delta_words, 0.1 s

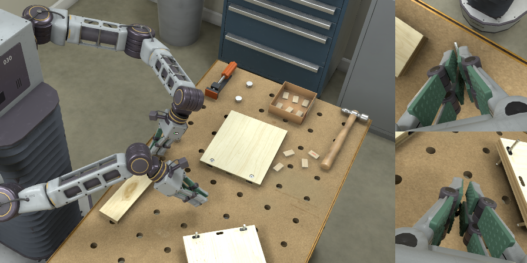R 69 1313 933, 77 63 -11, -14 0 -99, 8. L -66 1347 1151, -42 90 -13, -30 0 95, 5. Camera 1373, 4 74 68, 100 -5 0

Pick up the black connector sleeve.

R left 32 down 2 near 14 cw 9 tipleft 1 close 8 L down 2 tipaway 0 close 5
